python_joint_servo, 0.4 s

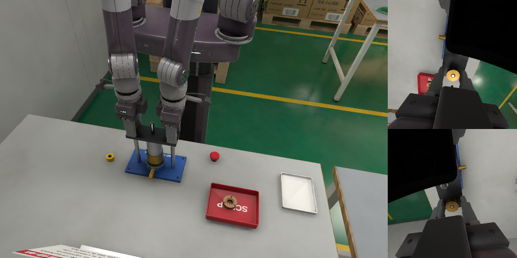R joints -20 29 33 98 0 20 -70, 398 -66 1010, -1 0 -100, 100 0 -1, 40. L joints -21 28 37 95 1 21 -69, 398 60 1010, 0 -1 -100, -100 0 0, 40. Torso joints 874. Base. Camera 935 195 1596, -69 -10 -71, -18 98 5
right.servo_j([-0.349, 0.515, 0.581, 1.705, -0.001, 0.345, -1.220])
right.gripper.move(0.040)
left.servo_j([-0.366, 0.480, 0.644, 1.655, 0.012, 0.363, -1.211])
left.gripper.move(0.040)
torso.move(0.874)
base.move(0.000, 0.000, 0.000)

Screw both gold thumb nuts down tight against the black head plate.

right.servo_j([-0.348, 0.515, 0.580, 1.704, 0.004, 0.348, -1.317])
left.servo_j([-0.369, 0.480, 0.643, 1.655, 0.007, 0.366, -1.152])
